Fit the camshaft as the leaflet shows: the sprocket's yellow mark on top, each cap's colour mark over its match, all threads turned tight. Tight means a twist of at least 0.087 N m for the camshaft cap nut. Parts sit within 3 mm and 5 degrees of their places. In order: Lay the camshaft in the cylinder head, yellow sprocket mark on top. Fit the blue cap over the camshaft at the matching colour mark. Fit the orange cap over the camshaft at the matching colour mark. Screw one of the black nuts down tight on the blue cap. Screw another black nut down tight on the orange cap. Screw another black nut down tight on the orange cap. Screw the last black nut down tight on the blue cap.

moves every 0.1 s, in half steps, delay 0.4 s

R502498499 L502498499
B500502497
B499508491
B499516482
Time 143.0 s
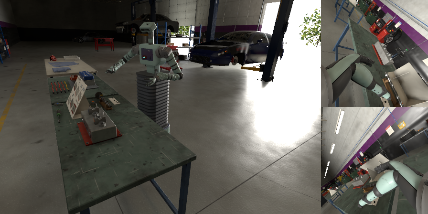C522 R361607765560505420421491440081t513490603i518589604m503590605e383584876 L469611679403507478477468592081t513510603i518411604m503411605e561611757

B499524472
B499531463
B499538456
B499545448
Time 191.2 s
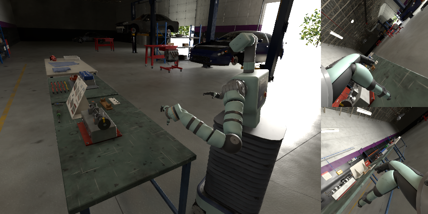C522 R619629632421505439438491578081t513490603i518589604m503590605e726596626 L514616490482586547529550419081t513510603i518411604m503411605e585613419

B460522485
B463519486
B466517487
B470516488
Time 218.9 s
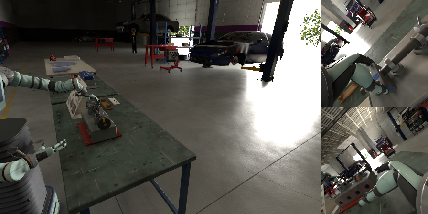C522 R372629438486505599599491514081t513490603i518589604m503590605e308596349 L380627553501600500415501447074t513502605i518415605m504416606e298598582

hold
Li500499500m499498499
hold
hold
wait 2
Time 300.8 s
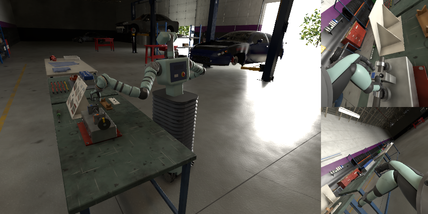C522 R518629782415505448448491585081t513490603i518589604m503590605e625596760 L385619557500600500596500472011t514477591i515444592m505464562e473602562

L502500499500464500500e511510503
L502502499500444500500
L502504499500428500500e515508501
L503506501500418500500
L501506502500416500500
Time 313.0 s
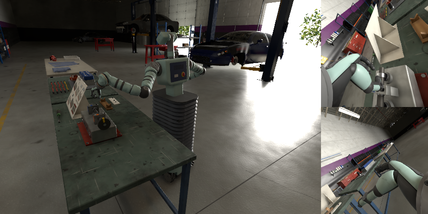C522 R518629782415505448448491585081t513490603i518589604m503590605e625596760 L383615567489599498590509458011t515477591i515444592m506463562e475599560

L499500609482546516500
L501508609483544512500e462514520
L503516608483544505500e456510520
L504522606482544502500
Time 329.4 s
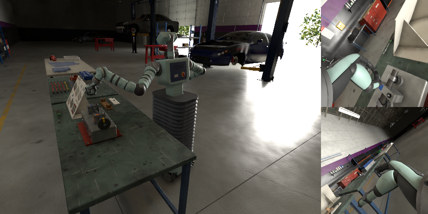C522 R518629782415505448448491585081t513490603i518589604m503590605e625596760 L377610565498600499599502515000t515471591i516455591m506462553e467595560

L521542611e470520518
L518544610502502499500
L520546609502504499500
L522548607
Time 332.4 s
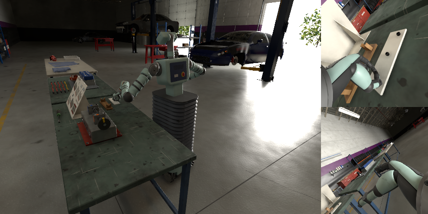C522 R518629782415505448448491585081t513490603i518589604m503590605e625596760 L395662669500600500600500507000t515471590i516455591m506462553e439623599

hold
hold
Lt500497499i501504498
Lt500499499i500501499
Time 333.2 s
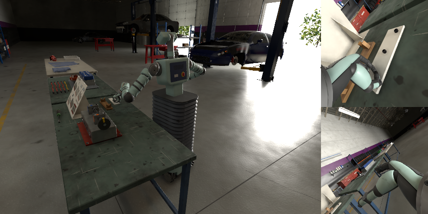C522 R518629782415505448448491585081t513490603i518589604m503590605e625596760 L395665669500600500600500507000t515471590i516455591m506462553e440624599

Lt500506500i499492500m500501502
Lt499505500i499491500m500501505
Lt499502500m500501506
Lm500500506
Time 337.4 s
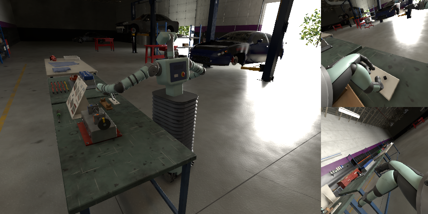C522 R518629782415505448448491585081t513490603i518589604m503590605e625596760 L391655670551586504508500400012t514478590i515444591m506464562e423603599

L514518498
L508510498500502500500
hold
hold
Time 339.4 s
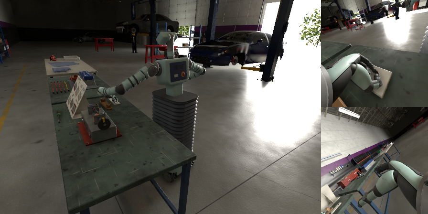C522 R518629782415505448448491585081t513490603i518589604m503590605e625596760 L396665670550587496493500400002t515472589i516453591m506463559e423608603

Lt501494498i501505498m500500498
hold
Lm500499498
hold
hold
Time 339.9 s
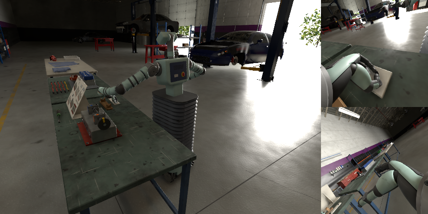C522 R518629782415505448448491585081t513490603i518589604m503590605e625596760 L396665670550587496493500400001t515472590i516454591m506463556e423608603

L501492497501498510500
L503486497501498523500
L504484499502500533500
L504488499504500539500t500497498i501504498
L504492499503500537500t500499499i500502499m500500501
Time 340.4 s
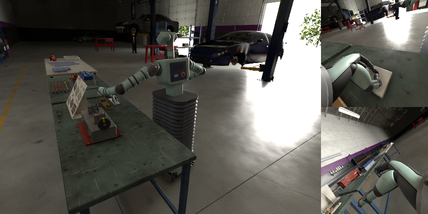C522 R518629782415505448448491585081t513490603i518589604m503590605e625596760 L396665670550587496493500400001t515472590i516453591m506462553e423608603

L504494499503500535500m500500502
L504496499503500541500t500498499m500501503
L504496499505500547500
L504496499505500547500
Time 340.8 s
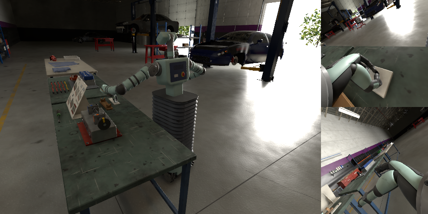C522 R518629782415505448448491585081t513490603i518589604m503590605e625596760 L395663669529596498494500400001t515471590i516454592m506462553e427606595

L504498499504500545500
L504500499503500541500
L504500499501500537500
L501500497503500537500e543538490
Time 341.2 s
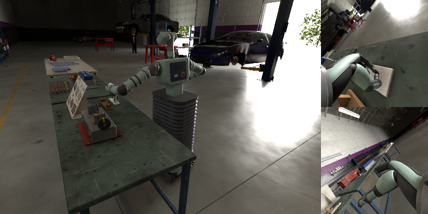C522 R518629782415505448448491585081t513490603i518589604m503590605e625596760 L395662670498600500494500400001t515472590i516454592m506463556e432605587

L501504497503500535500
L501506497500500527500t500497499i500503498
L502506499501500516500
L502508499501500508500
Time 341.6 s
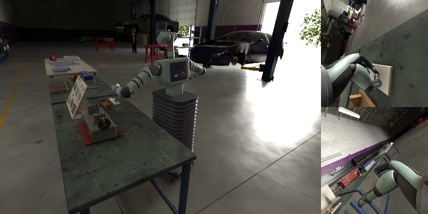C522 R518629782415505448448491585081t513490603i518589604m503590605e625596760 L394662670467594502494500400001t515472590i516454592m506463556e439609582

L502510499499500504500
Lt501496499i501503499
L499506498i500504499m500499499
hold
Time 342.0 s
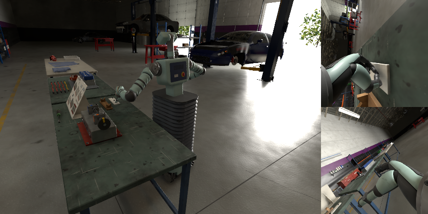C522 R518629782415505448448491585081t513490603i518589604m503590605e625596760 L394663670449586503494500400001t515472590i516454591m506463556e447616582

hold
L499498498500500500500
hold
Lt502495498
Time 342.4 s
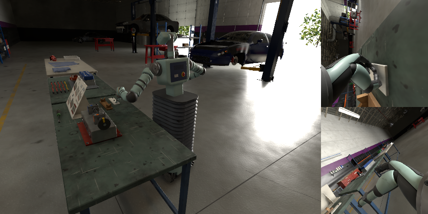C522 R518629782415505448448491585081t513490603i518589604m503590605e625596760 L394664670446584503494500400001t514472590i516454591m506463556e449617582

Lt501494498i501504498
L501498497i501505498m500500499
hold
hold
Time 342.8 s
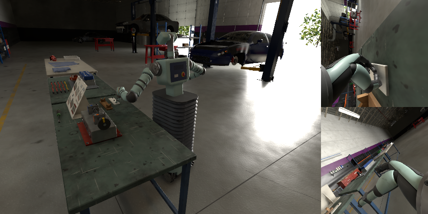C522 R518629782415505448448491585081t513490603i518589604m503590605e625596760 L394664670446584503494500400001t514472590i516454591m506462555e449617582

L500498500m500500498
hold
L501498497
hold
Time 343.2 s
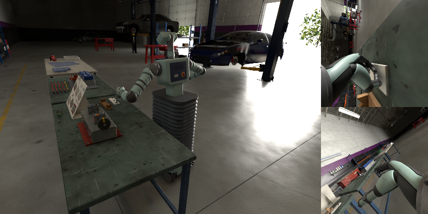C522 R518629782415505448448491585081t513490603i518589604m503590605e625596760 L394664670446584503494500400001t515472590i516454592m506462554e449617582

hold
hold
Lt501496498i501503498
Lt500499500i500501500
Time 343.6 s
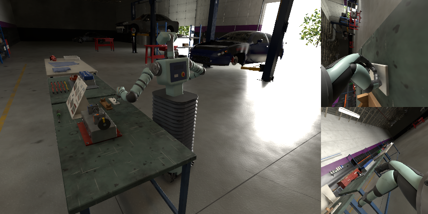C522 R518629782415505448448491585081t513490603i518589604m503590605e625596760 L394664670446584503494500400001t515472591i516454592m506462553e449617582

Lt500501500i500499500
Lt500502500i500498500
Lt500503500i500498500
Lt500503500i499497500
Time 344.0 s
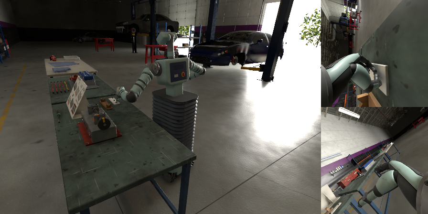C522 R518629782415505448448491585081t513490603i518589604m503590605e625596760 L394664670446584503494500400001t515472591i516454592m506462553e449617582

Lt499507501i498490500m500501503
Lt500504500i498489500m500501506
Lt500501500i499493500m500501506
Li500499500m499500505
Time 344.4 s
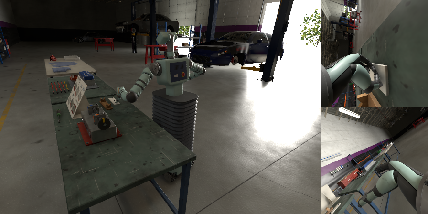C522 R518629782415505448448491585081t513490603i518589604m503590605e625596760 L394664670447584503494500400004t514474591i516452592m506462553e449617582

Lm499500504
hold
hold
hold
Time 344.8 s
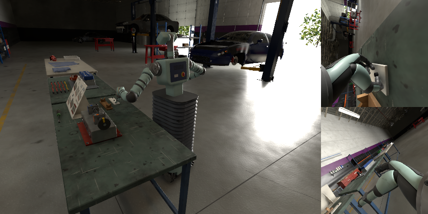C522 R518629782415505448448491585081t513490603i518589604m503590605e625596760 L394664670447584503494500400012t514478591i514442592m506464558e449617582

Lm500500501
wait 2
L499480498
L497464499501498496500
L497464499499492477500
L496472499499484458500
L494478500500480448500
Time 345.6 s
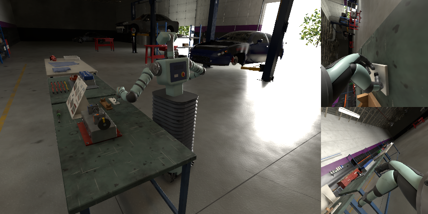C522 R518629782415505448448491585081t513490603i518589604m503590605e625596760 L394664670447584503494500400011t514477591i514443592m505464562e449617582

L496482499502478447500
L497484497504482453500
L497486497505486463500
L499492498503490478500
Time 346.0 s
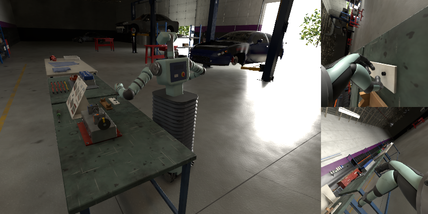C522 R518629782415505448448491585081t513490603i518589604m503590605e625596760 L394658669461592500500500400011t514477591i514443592m505464562e442611582

L502496499501496491500
hold
hold
hold
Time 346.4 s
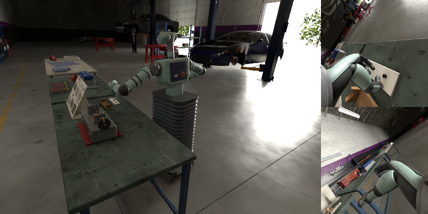C522 R518629782415505448448491585081t513490603i518589604m503590605e625596760 L394655669496600499514500401011t514477591i514443592m505464562e434604584

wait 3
L499512498502490499500e511518501
L499526496502482499500e517528501
L501530496500482500500
L501530497500486500500
L502528499501492502500
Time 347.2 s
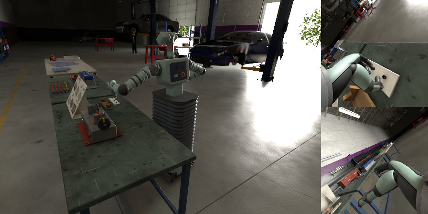C522 R518629782415505448448491585081t513490603i518589604m503590605e625596760 L394655669500600500516500401011t514477591i514443592m505464562e433603584

L502522499
L500510500
hold
L501500497
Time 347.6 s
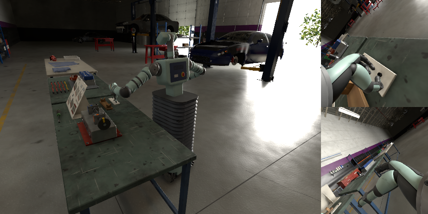C522 R518629782415505448448491585081t513490603i518589604m503590605e625596760 L394662669501600500528500404011t514477591i514443592m505464562e437609585

hold
Lt500498500i500503501
Lt500496500i500505500
hold
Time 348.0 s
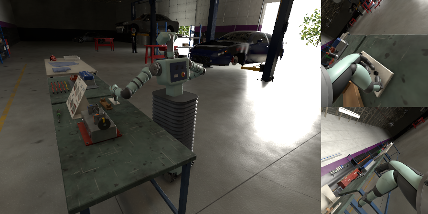C522 R518629782415505448448491585081t513490603i518589604m503590605e625596760 L394665669500600501529501404011t514477591i514444591m505464562e438611585

Lt500497500i500505500
Li500504501
Lt500498500i500504501
Lt500498500i500505500
Lt500497500i500505500
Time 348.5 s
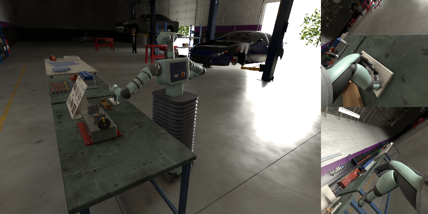C522 R518629782415505448448491585081t513490603i518589604m503590605e625596760 L394665669500600501529501404006t514474591i515448591m505464562e438611585

Lt500500499i500501499
Lt501498498i501502498m500499498
Lt501496497i501504497m500500497
hold
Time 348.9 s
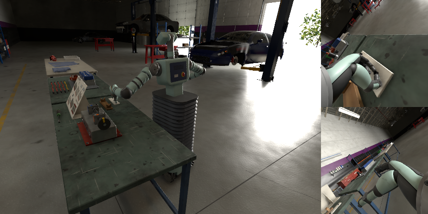C522 R518629782415505448448491585081t513490603i518589604m503590605e625596760 L394665669500600501529501404001t514472591i515452592m505464562e438611585

Lt500495499m500500497
hold
Li501505499m500500497
hold
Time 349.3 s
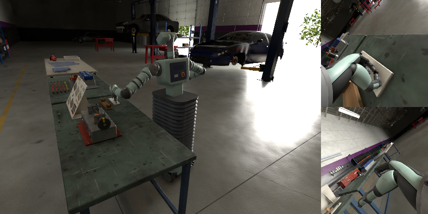C522 R518629782415505448448491585081t513490603i518589604m503590605e625596760 L394665669500600501529501404001t515472590i516453591m505464560e438611585

Lt501496498m500500497
hold
hold
Lt501495498m500499498
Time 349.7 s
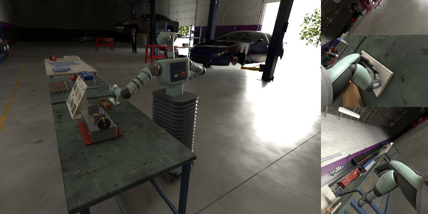C522 R518629782415505448448491585081t513490603i518589604m503590605e625596760 L394665669500600501529501404001t514471590i516453591m505464557e438611585

hold
hold
hold
hold
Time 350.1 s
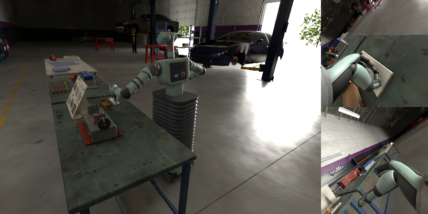C522 R518629782415505448448491585081t513490603i518589604m503590605e625596760 L394665669500600501529501404001t515472590i516453591m505463554e438611585

hold
L502482499
L499462498
L495436491499500503500
L490418482497500505500e485448480
L483406468496500508500e491436471
L477402453495498510500e497428465
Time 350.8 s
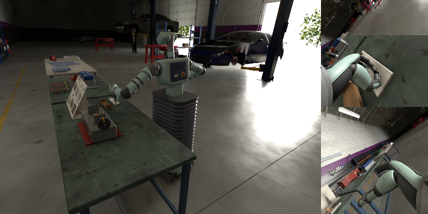C522 R518629782415505448448491585081t513490603i518589604m503590605e625596760 L394664669500600500529500404001t515472590i516453592m505462553e437610585

L473404443494492514500e507430462
L472408438493486517500e518442463
L472412433493478519500
L472416427497472522500
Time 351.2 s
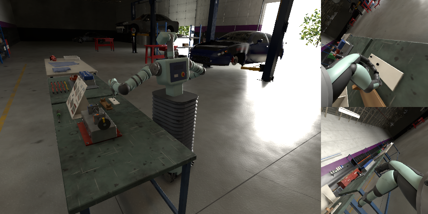C522 R518629782415505448448491585081t513490603i518589604m503590605e625596760 L392647665496600499529500404001t515472590i516453592m505462553e435599580

L471420421497466524500
L472424419499464523500
L474428414501462523500
L477432409504460524500
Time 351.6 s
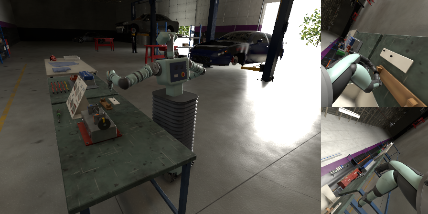C522 R518629782415505448448491585081t513490603i518589604m503590605e625596760 L385627652484599493539500408001t515472590i516453592m505462553e439586571

L480436404505458523500e550526480
L483440400507454523500
L485446395512452524500
L489452392516452522500
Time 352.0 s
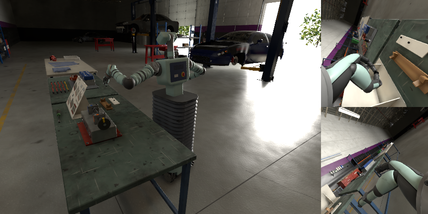C522 R518629782415505448448491585081t513490603i518589604m503590605e625596760 L379611634470595487561508421001t515472590i516453592m505462553e449584564

L494458389518452517500
L498464387519450515500
L503472384523448512500
L509480384525448511500
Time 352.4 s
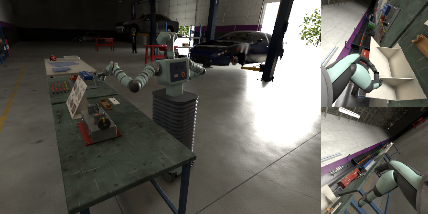C522 R518629782415505448448491585081t513490603i518589604m503590605e625596760 L374597613460590482580525446001t515472590i516453592m505462553e460590560

L513488383525446507500
L517494381528446502500
L522504384528446497500e515506500
L526512385527444493500e512502498
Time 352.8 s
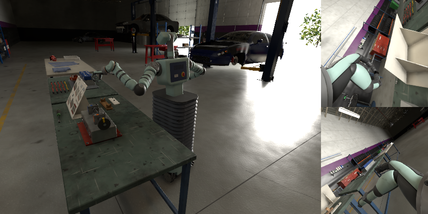C522 R518629782415505448448491585081t513490603i518589604m503590605e625596760 L373589589457588480590540483001t515472590i516453592m505462553e468595559

L531518387526444490500e510496497
L535526388525446488500
L537534392522448484500
L540542397520448483500
